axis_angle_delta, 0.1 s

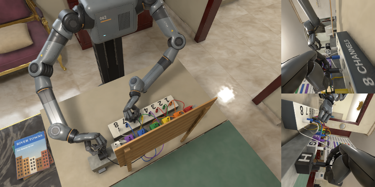R 677 -335 1019, 89 18 -42, -5 95 29, 0, tips 17 35 108, 24 53 110, 6 44 75, -13 40 66. L 580 -111 938, 91 1 -42, -15 94 -31, 0, tips 16 -36 107, 25 -53 109, 6 -44 74, -13 -41 66. Base. Camera 931 -297 1896, -44 26 -86, 47 88 3

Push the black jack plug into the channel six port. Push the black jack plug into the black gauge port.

right position: 0.0 0.0 -0.6; rotation: 0.52 0.84 -0.17 0.1; gripper: 0.1; thumb: 0.1 0.4 -0.2; index: 0.0 -0.4 -0.3; middle: 0.0 0.0 -0.2; ring: 0.0 0.0 -0.2
left position: 0.0 0.1 -1.4; rotation: 0.53 0.83 -0.15 0.3; gripper: 0.0; thumb: 0.1 -0.7 -0.3; index: -0.1 0.7 -0.4; middle: 0.0 0.0 -0.3; ring: 0.0 0.0 -0.3
base: 0.0 0.0 0.0
